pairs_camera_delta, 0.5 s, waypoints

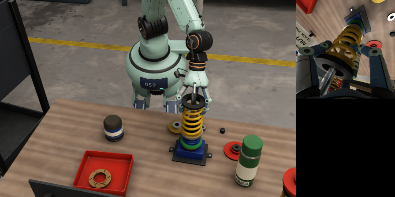R 171 36 1257, -4 96 29, 96 -4 28, 59, tips 0 -48 147, 21 12 143, -35 21 146. Base. Camera 1097, -4 -76 -65

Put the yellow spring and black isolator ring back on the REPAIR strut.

position x=+0 y=+2 z=+1 rotation rx=+0.4 ry=+0.0 rz=-0.1 grip=+8 thumb thumb_x=+0 thumb_y=-5 thumb_z=+0 index index_x=+5 index_y=+3 index_z=+0 middle middle_x=-4 middle_y=+3 middle_z=+0 | base forward=+0 left=+0 turn_left=+0.0
